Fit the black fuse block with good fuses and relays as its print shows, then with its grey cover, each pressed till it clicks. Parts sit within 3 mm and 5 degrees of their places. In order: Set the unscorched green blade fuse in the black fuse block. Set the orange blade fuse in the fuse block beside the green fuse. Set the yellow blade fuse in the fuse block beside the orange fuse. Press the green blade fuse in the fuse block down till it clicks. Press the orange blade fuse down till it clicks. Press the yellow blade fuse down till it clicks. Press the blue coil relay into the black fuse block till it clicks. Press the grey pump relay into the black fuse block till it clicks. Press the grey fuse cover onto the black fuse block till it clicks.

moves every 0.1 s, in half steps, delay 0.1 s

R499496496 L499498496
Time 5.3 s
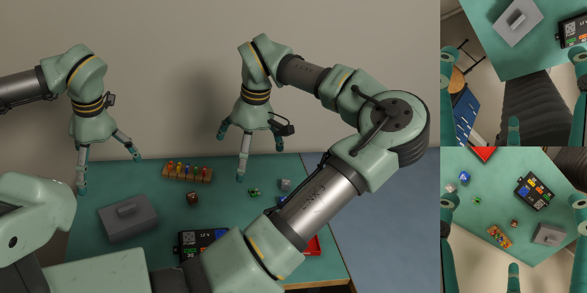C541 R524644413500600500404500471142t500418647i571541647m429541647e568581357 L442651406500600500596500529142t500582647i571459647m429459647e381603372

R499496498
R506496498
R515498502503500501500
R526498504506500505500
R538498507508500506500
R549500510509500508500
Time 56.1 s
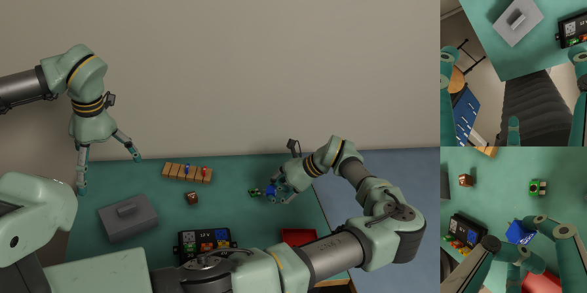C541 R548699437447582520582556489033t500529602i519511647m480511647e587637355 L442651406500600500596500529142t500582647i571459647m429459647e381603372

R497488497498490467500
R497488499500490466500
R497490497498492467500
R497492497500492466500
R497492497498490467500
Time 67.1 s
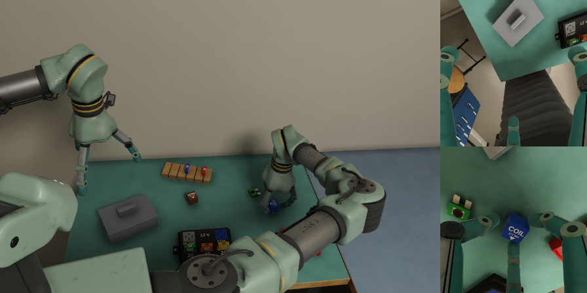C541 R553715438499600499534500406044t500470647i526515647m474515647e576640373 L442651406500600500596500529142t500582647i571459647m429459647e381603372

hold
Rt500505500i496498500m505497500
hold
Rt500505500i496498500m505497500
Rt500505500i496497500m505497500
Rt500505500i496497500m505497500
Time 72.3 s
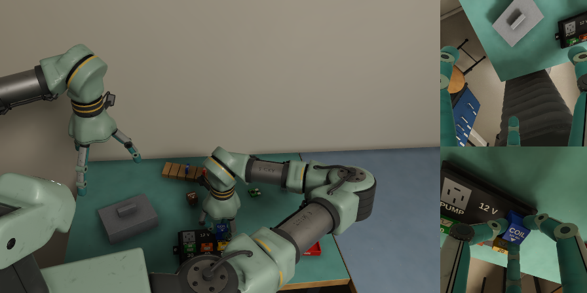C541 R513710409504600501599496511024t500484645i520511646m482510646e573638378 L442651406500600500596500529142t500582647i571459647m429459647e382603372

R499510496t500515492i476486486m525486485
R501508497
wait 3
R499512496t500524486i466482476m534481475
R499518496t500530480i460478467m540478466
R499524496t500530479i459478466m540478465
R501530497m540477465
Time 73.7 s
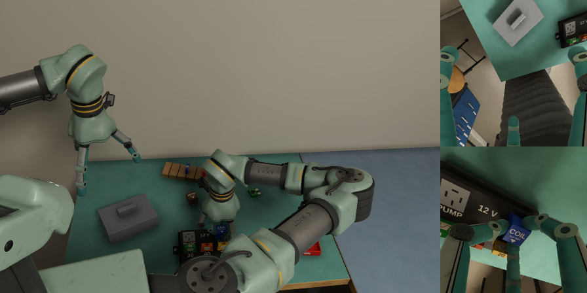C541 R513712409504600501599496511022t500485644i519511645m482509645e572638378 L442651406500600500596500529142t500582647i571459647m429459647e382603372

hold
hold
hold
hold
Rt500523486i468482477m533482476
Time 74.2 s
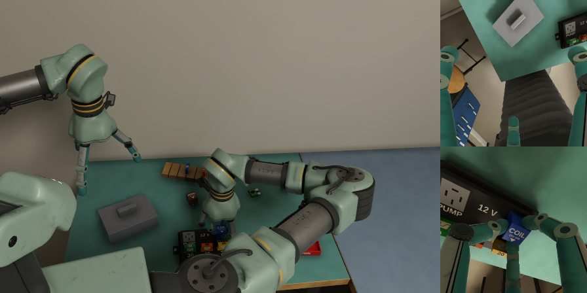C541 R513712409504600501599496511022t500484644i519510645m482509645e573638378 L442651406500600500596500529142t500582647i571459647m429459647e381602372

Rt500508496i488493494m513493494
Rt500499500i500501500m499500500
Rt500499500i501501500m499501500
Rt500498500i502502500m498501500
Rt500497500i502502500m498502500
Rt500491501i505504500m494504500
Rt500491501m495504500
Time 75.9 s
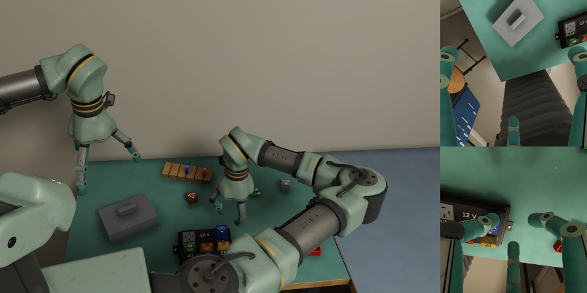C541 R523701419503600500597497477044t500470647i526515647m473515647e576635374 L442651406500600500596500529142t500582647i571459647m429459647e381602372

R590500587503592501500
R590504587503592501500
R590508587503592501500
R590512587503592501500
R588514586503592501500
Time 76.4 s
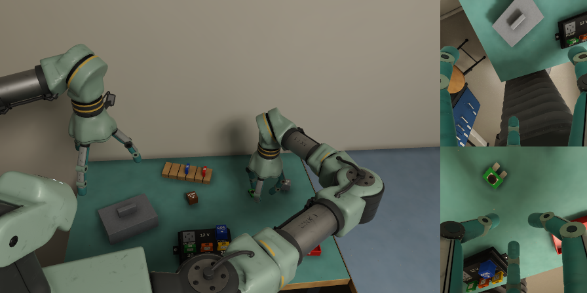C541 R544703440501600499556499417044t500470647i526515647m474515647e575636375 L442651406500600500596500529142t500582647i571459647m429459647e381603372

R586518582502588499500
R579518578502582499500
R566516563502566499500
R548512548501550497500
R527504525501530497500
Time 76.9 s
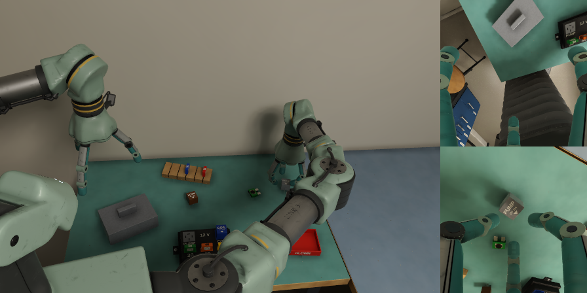C541 R563707458499600499495499400044t500470647i526515647m474515647e565640386 L442651406500600500596500529142t500582647i571459647m429459647e381603372

R509500510
hold
hold
hold
R496510495
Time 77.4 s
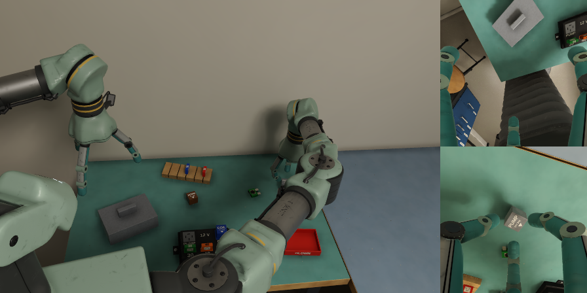C541 R566708460500600500485500401044t500470647i526515647m474515647e560641390 L442651406500600500596500529142t500582647i571459647m429459647e381602372

R498526494
R498534494
R499532496
R497520497
hold
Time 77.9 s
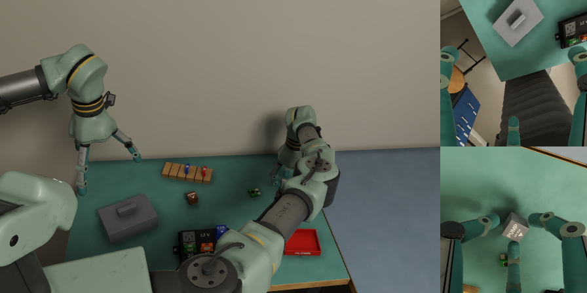C541 R566715460500600499485499401044t500470647i526515647m474515647e559644390 L442651406500600500596500529142t500582647i571459647m429459647e381602372

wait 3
R498496494
Rt500505500i495497500m504497500
hold
Rt500505500i495497500m505497500
Rt500505500i495497500m505498500
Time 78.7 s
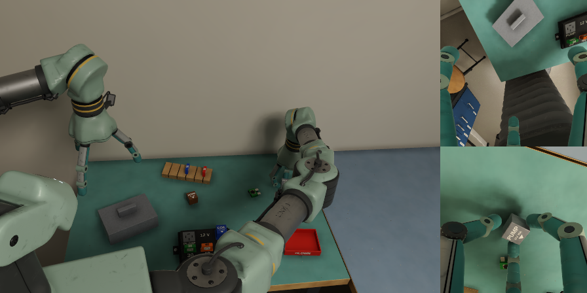C541 R566716460500600500485500401035t500475647i522513647m477513647e559644390 L442651406500600500596500529142t500582647i571459647m429459647e381602372

Rt500505500i495497500m505498500
Rt500505500i499499500m501500500
Rt500505500i500500499
Rt500501500i496499499m503499499
Rt500506496i486493494m513493494
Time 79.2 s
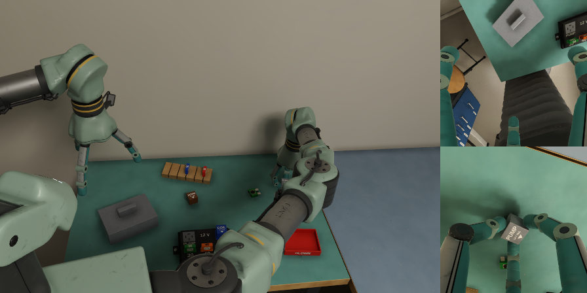C541 R566715460500600500485500401029t500481647i521511648m479512647e559644390 L442651406500600500596500529142t500582647i571459647m429459647e381602372

Rt500513493i478488489m522488489
Rt500518490i473485484m527485484
Rm526487485
R499484496i474487484
R499462496t500517492
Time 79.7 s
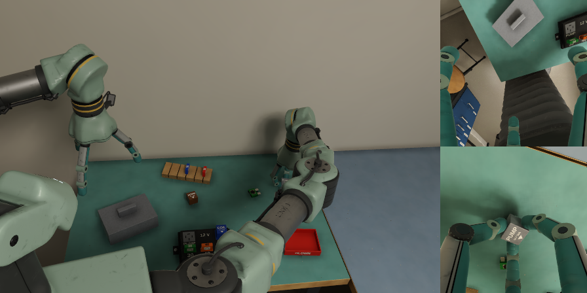C541 R565716460500600500485500401024t500483645i519509647m481510646e559644390 L442651406500600500596500529142t500582647i571459647m429459647e381602372

R494436494
R486412488500498500500
R466416471500496500500
R439436452500494500500
R415464436500492500500
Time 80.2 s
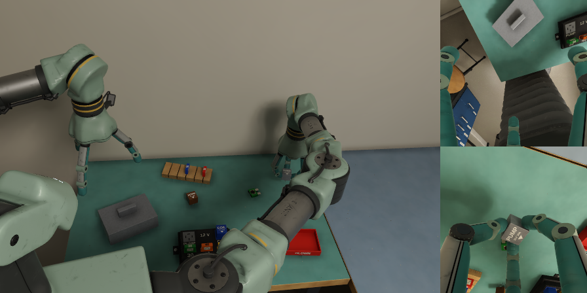C541 R563702459500600500486500401024t500483645i519509647m481510646e563638388 L442651406500600500596500529142t500582647i571459647m429459647e381602372

R402478428500490500500
R397484425500490500500e526490475
R397488425498490501500
R397492425499490503500
R397494425499488503500
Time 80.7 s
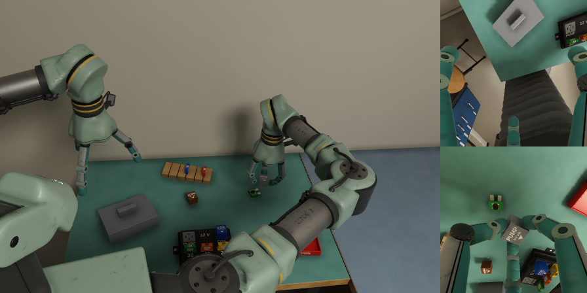C541 R540697442501600500494500400024t500483645i519509647m481510646e572635378 L442651406500600500596500529142t500582647i571459647m429459647e381603372

R398496423500488500500
R399498425498490501500i474488485m526488485
R397502425498490501500
R397504425499490503500
R397506425500488500500
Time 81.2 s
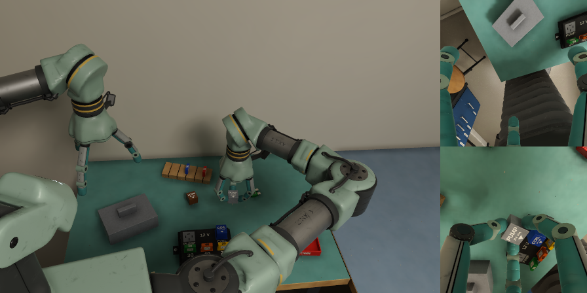C541 R519697427500600500502500400024t500483645i518510647m481510646e571636380 L442651406500600500596500529142t500582647i571459647m429459647e381603372

R399506425500490500500
R403512430500490500500
R415524436499492503500
R437536453499494503500
R464542472498496501500
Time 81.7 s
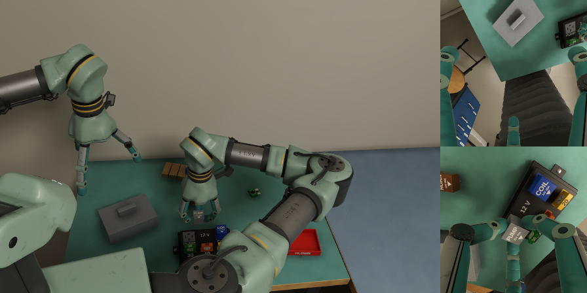C541 R496700410500600500510500401024t500483645i518510647m481510646e563639388 L442651406500600500596500529142t500582647i571459647m429459647e381603372

R486536488500498500500t500516492m527489485
R496520495
Ri473488484
hold
hold
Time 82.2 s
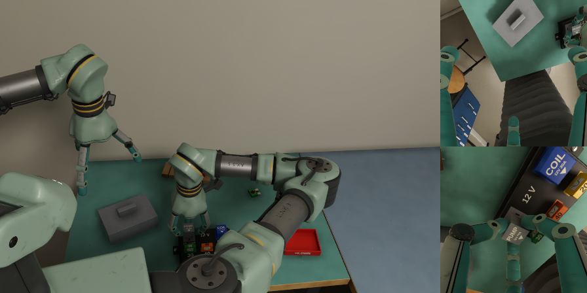C541 R492707407500600500512500401024t500483645i519510647m481510646e560644390 L442651406500600500596500529142t500582647i571459647m429459647e382603372

R499498498497502499500
R500502500495504497500
R500508500495504497500
R499514498
R499514496
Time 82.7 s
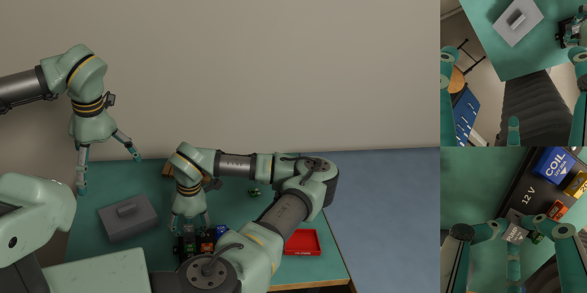C541 R492708407501600497510497401024t500483645i519510647m481510646e559644390 L442651406500600500596500529142t500582647i571459647m429459647e382603372

R499512496
R499510498i473489484
R499510498
hold
hold
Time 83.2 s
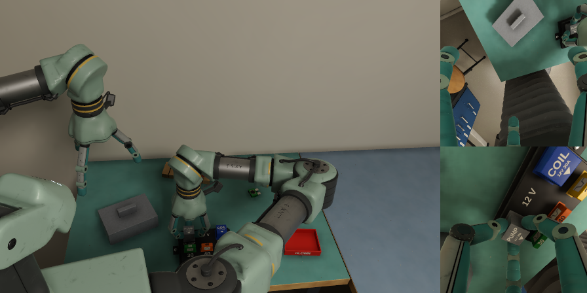C541 R492710407501600497510497401024t500484645i518510646m481511646e559645390 L442651406500600500596500529142t500582647i571459647m429459647e382603372

hold
R499512498t500518490i468486480m531486480
R499518498t500528481i458480465m541479465
R499526496t500529480i457479463m543479463
R501530496t500529480i459477464m541476465
R501528496i459476464
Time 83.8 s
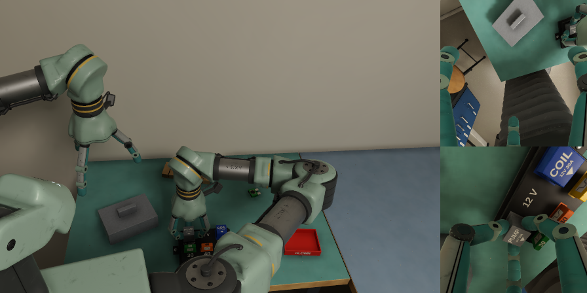C541 R492712407501600498510497401022t500486644i518510646m482511646e559646390 L442650406500600500596500529142t500582647i571459647m429459647e382603372

R501520496
R501508496
R501496496
R499494496
R499494496
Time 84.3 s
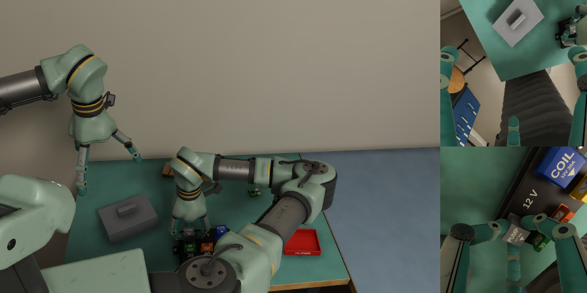C541 R492712407501600497510497401022t500485644i518509646m481510646e559646390 L442651406500600500596500529142t500582647i571459647m429459647e382603372

hold
hold
hold
Rt500523486i466482476m533482477 L478498490500494500500
R499492496t500508496i487493494m513493494 L457498484500490500500
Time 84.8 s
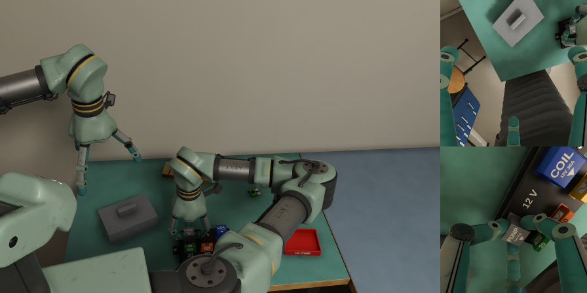C541 R492712407501600497510497401022t500484644i518509646m481510646e559646390 L442651406500600500596500529142t500582647i571459647m429459647e381603372

R499474496t500499500i501500500m500500501 L428498477500482500500
R494454500t500498500i501501500m499501500 L408496472500476500500
R469436508502492499500t500498499i502502499m498502499 L394496468500472500500
R440436515502484499500t500497500i502502500m498502499 L391498465500472500500
R411452524500474500500t500494501i504503500m497502500 L393498466500472500500
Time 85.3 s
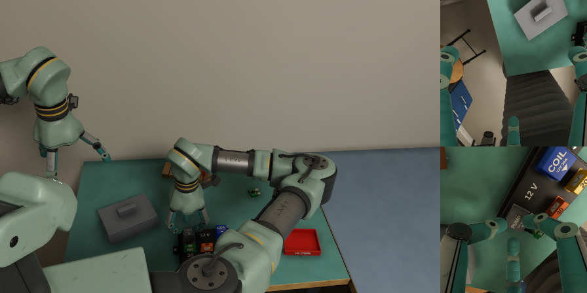C541 R489704408501600498513498401028t500481644i521510646m479511646e558643392 L424650401500600500589500545142t500582647i571459647m429459647e366603367

R393470532501470502500t500493501i503503500m497502500 L399500471500474500500e418514459
R385484534501468502500t500494501 L419498477500480500500
R385492534503468501500t500496501m499501500 L444498482500486500500
R389498533503468501500 L471498488500492500500
R396502530503470503500
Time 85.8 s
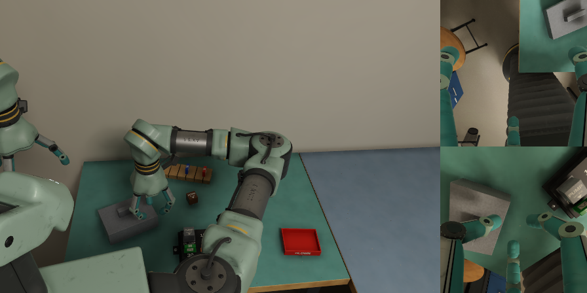C541 R462699417501600498538498408039t500473646i524513646m476513646e531639406 L404651396500600500580499560142t500582647i571459647m429459647e347605357

R415504524503476503500 L499498496
R440504517503482501500
R469502508
R488498502
hold
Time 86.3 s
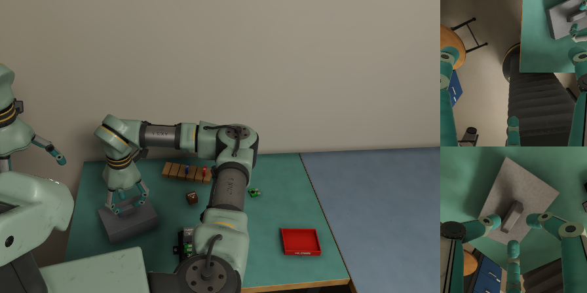C541 R449700421501600500550499413039t500472646i524513646m476513646e518639409 L404651395500600500580500560142t500582647i571459647m429459647e347605357

hold
hold
hold
R501500497 L499496496
hold
L500496494
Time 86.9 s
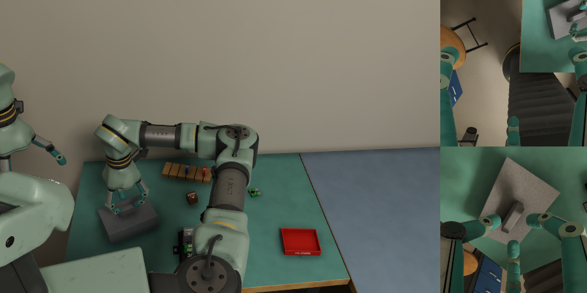C541 R449700421500600500550500413039t500472646i524513646m476513646e518639409 L404651395500600500580500560142t500582647i571459647m429459647e347605357

R501498497
hold
hold
R501512497
R501528497
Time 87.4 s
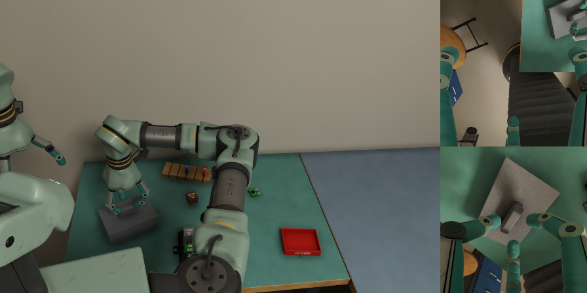C541 R449700421500600500550500413039t500472646i524513646m476513646e518639409 L404650395500600500580500560142t500582647i571459647m429459647e346605357

R501538497
R501534497
R501522497
hold
hold
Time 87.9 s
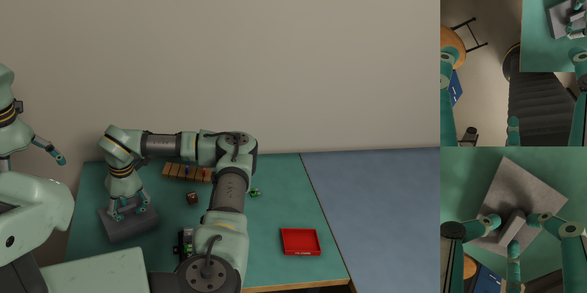C541 R449708421500600500550500413039t500472646i524513646m476513646e518643408 L404650395500600500580500560142t500582647i571459647m429459647e346605357

hold
Rt500503500i497499500m503499500
Rt500504500i496498500
Rt500504500m503498500
Rt500504500i496498500m503498500
Rt500504500i496498500m503498500
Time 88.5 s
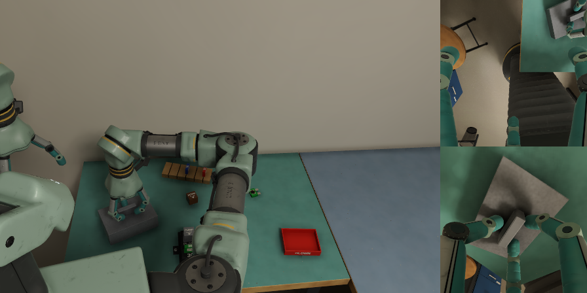C541 R449708421500600500550500413032t500477646i521512646m479512646e518644408 L404650395500600500580500560142t500582647i571459647m429459647e346605357

Rt500504500m503498500
Rt500504500i496498500m503498500
Rt500504500i496498500m503498500
Rt500504500i496498500m504498500
Rt500499500i501500500m504498500
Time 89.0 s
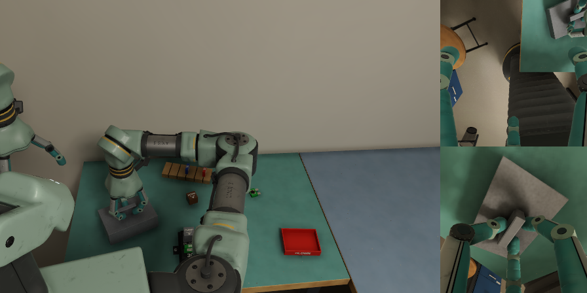C541 R449708421500600500550500413021t500482647i516510647m483510647e518644408 L404650395500600500580500560142t500582647i571459647m429459647e346605357

Ri501500500m504498500
Rm505497500
Rm505497500
Ri499499500m501499500
Rt500506498i494496497m505496496
Rt500510496i488493494m510493493
R499494498t500513494i486492492m514491491
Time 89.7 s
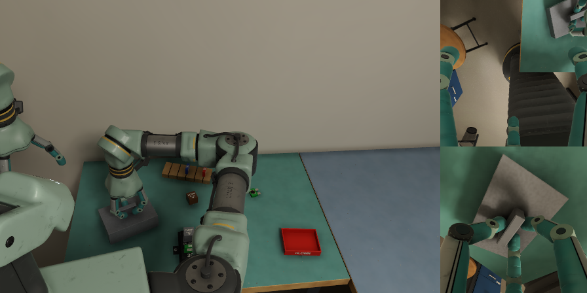C541 R449708421500600500550500413018t500481647i515509646m488508647e518644408 L404650395500600500580500560142t500582647i571459647m429459647e346605357

R499478496i490493494m512491493
R501454496t500512495i493493496m509491494
R506428494t500513494i496493497m507491495
R518412492500504500500m506490495
R548422481503510501500
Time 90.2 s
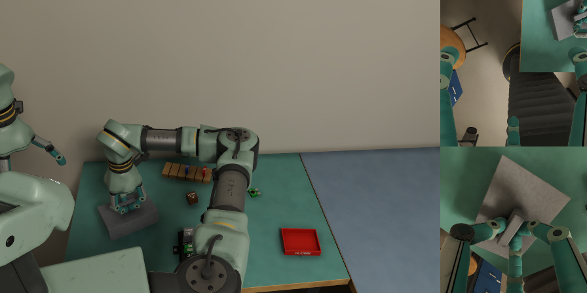C541 R450701420500600500550500413010t500482646i509507644m492507644e519639409 L404650395500600500580500560142t500582647i571459647m429459647e346605357

R578442469503516501500
R603466459504522501500t500512495i497492497m506489495
R610480457504524501500
R612490457504524501500
R610496457502524499500t500513494m505489495
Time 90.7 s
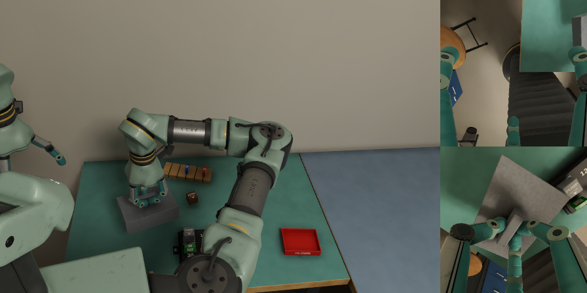C541 R467689414499600503538503408011t500481647i509506644m492507645e537633404 L404650395500600500580500560142t500582647i571459647m429459647e346605357

R610500457502524499500
R608504456503522501500
R606508458504522501500t500514493i498493497m504489495
R597510461503520501500
R575514470502516499500i499492498m503488496
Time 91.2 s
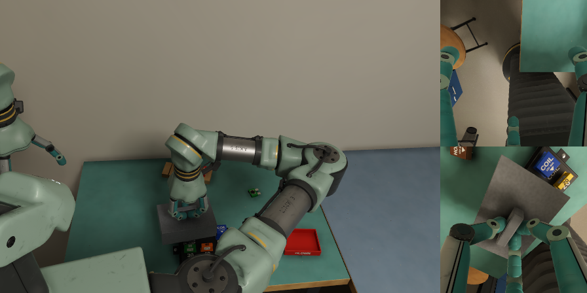C541 R495691404499600506518506402010t500481647i509506644m492506645e567635384 L404650395500600500580500560142t500582647i571459647m429459647e346605357

R548516479502510499500
R522510489
R506504494500502500500
hold
hold
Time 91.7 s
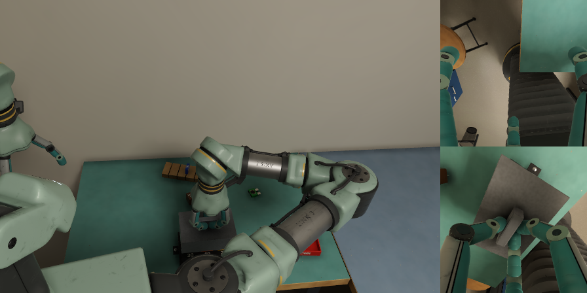C541 R504693401499600507512507401011t500481647i509506644m492506645e572636378 L404650395500600500580500560142t500582647i571459647m429459647e346605357

Ri500492498
hold
hold
hold
R495494497
hold
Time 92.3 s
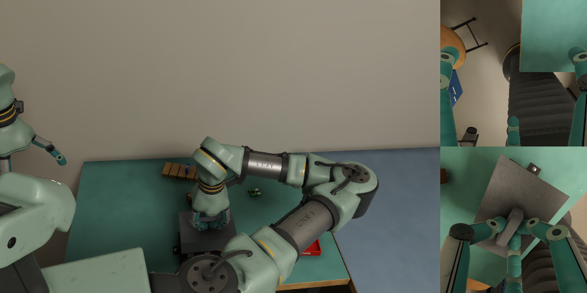C541 R504694401499600507512507401011t500481647i510505644m492506645e572636378 L404650395500600500580500560142t500582647i571459647m429459647e346605357

R497496497
Rt500515492m502489496
hold
hold
R499510496499502498500
R499522496499504498500
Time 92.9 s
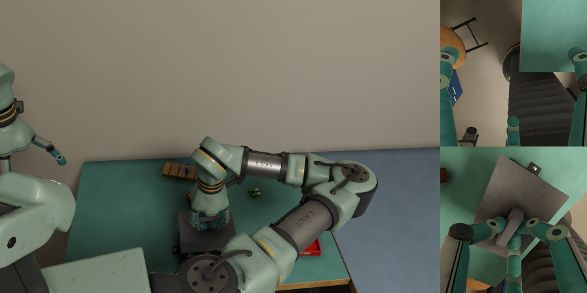C541 R504693401499600507512507401011t500481646i510505644m492506645e572636378 L404650395500600500580500560142t500582647i571459647m429459647e346605357

R497532497499506498500
R497530497501504497500
R499528496
R499526496
R499524496
